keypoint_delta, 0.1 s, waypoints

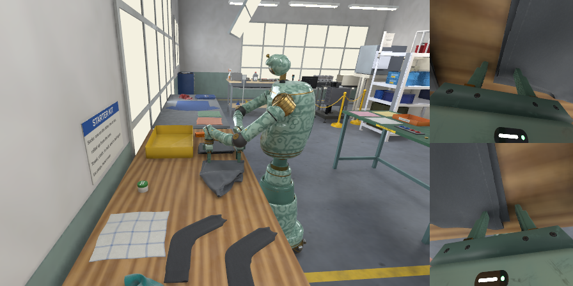R 182 698 1499, 0 100 -9, -8 9 99, 57. L -26 701 1488, 0 100 -8, 7 -8 -99, 57. Base. Camera 1518, 1 36 93, 100 -2 0

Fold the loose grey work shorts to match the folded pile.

R500504499501500496501501505 L500505500500500500499500500 B500499500
